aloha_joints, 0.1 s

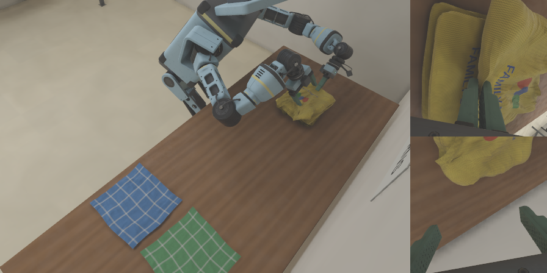R joints 108 51 -45 113 75 -94 -104, 565 -247 1020, 53 24 -82, 27 86 43, 100. L joints 113 12 -72 54 -72 83 20, 619 -3 865, -20 -58 -79, -26 -74 61, 4. Torso joints 317. Base. Camera 529 -1281 1903, -23 57 -79, 91 42 4
[1.968, 0.206, -1.255, 0.947, -1.260, 1.445, 0.357, 0.04, 1.887, 0.894, -0.780, 1.971, 1.310, -1.642, -1.812, 0.91, 0.317, 0.000, 0.000, 0.000]

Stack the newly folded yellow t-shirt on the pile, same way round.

[1.948, 0.249, -1.234, 0.973, -1.236, 1.445, 0.346, 0.01, 1.888, 0.894, -0.780, 1.971, 1.309, -1.643, -1.812, 0.91, 0.317, 0.000, 0.000, 0.000]
